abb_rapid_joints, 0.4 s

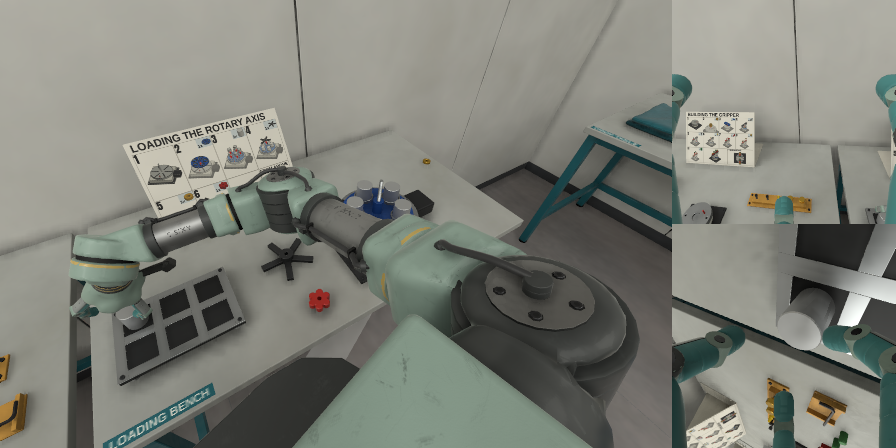R joints 72 13 -88 84 -154 79 91, 617 32 122, 47 20 -86, -74 63 -26, 68, tips 0 -42 147, 36 21 147, -36 21 146. L joints 28 97 18 137 -134 65 -26, 441 370 634, 99 -10 -7, -6 -90 43, 142, tips 0 82 147, 71 -41 147, -71 -41 147. Torso joints 437. Base. Head -46 46. Camera 81 -55 674, 48 -50 -72, -72 -70 0
T_ROB_R: MoveAbsJ [72.3,13.0,-87.6,84.0,-153.9,79.1,91.3], vmax, fine, tool0;
T_ROB_R: g_MoveTo 67.5;
T_ROB_R: Set_thumb [0.0,-41.9,146.7];
T_ROB_R: Set_index [36.0,21.0,146.8];
T_ROB_R: Set_middle [-36.2,20.8,146.4];
T_ROB_L: MoveAbsJ [27.5,96.6,17.8,136.6,-134.2,65.2,-25.8], vmax, fine, tool0;
T_ROB_L: g_MoveTo 142.1;
T_ROB_L: Set_thumb [0.0,82.0,146.6];
T_ROB_L: Set_index [71.1,-41.0,146.5];
T_ROB_L: Set_middle [-71.1,-41.0,146.5];
Set_torso [437.1];
Set_base [0.0,0.0,0.0];
Set_head [-45.8,45.8];

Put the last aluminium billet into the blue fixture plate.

T_ROB_R: MoveAbsJ [69.7,12.6,-87.7,81.4,-154.7,76.1,90.7], vmax, fine, tool0;
T_ROB_R: g_MoveTo 57.8;
T_ROB_R: Set_thumb [0.0,-37.4,146.7];
T_ROB_R: Set_index [32.0,18.5,146.8];
T_ROB_R: Set_middle [-32.7,18.8,146.4];
T_ROB_L: MoveAbsJ [27.5,96.7,17.8,136.6,-134.2,65.2,-25.7], vmax, fine, tool0;
Set_base [0.1,0.2,0.0];
Set_head [-45.7,45.8];
